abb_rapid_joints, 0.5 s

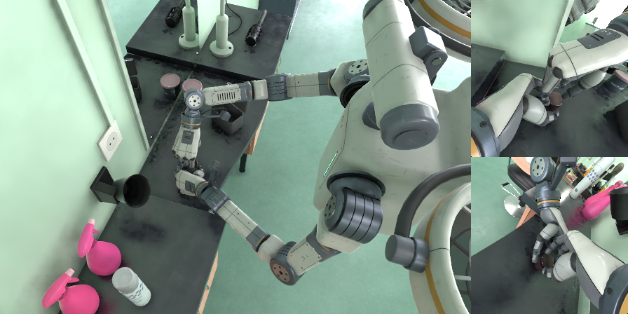R joints 49 19 -50 61 80 -74 -72, 478 -49 46, 1 -1 -100, -7 100 -1, 16, tips 9 25 124, 21 68 125, 6 43 70, -10 40 63, -22 40 57. L joints 9 9 -31 82 25 -24 52, 481 -44 20, 17 -79 -59, -98 -21 0, 30, tips 15 -23 125, 24 -68 125, 7 -68 125, -10 -43 56, -22 -42 51. Torso joints 591. Camera 228 479 973, 11 -54 -84, -96 -28 5
T_ROB_R: MoveAbsJ [48.7,19.2,-50.1,60.8,79.8,-74.5,-71.5], vmax, fine, tool0;
T_ROB_R: g_MoveTo 16.2;
T_ROB_R: Set_thumb [9.3,24.6,124.4];
T_ROB_R: Set_index [21.1,68.2,125.3];
T_ROB_R: Set_middle [6.4,43.3,69.5];
T_ROB_R: Set_ring [-9.6,40.1,63.0];
T_ROB_R: Set_little [-21.6,39.9,56.7];
T_ROB_L: MoveAbsJ [8.6,9.2,-31.2,82.3,24.9,-23.7,52.1], vmax, fine, tool0;
T_ROB_L: g_MoveTo 30.0;
T_ROB_L: Set_thumb [15.5,-23.4,124.6];
T_ROB_L: Set_index [23.8,-68.2,125.2];
T_ROB_L: Set_middle [6.8,-68.5,125.4];
T_ROB_L: Set_ring [-10.0,-42.8,55.7];
T_ROB_L: Set_little [-21.8,-41.6,50.6];
Set_torso [590.7];

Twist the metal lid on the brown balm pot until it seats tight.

T_ROB_R: MoveAbsJ [48.7,19.3,-50.1,60.9,79.8,-74.4,-71.4], vmax, fine, tool0;
T_ROB_R: g_MoveTo 23.6;
T_ROB_R: Set_thumb [17.0,20.1,123.7];
T_ROB_R: Set_index [13.8,74.2,125.2];
T_ROB_R: Set_middle [6.4,43.3,70.5];
T_ROB_R: Set_ring [-9.6,40.1,63.2];
T_ROB_R: Set_little [-21.4,39.9,56.7];
T_ROB_L: MoveAbsJ [8.6,9.1,-31.1,82.2,24.8,-23.7,52.2], vmax, fine, tool0;
T_ROB_L: g_MoveTo 15.0;
T_ROB_L: Set_thumb [17.0,-34.9,122.5];
T_ROB_L: Set_index [23.2,-64.0,124.2];
T_ROB_L: Set_middle [6.4,-64.9,124.0];
T_ROB_L: Set_ring [-10.3,-42.2,56.0];
T_ROB_L: Set_little [-21.2,-41.2,50.9];
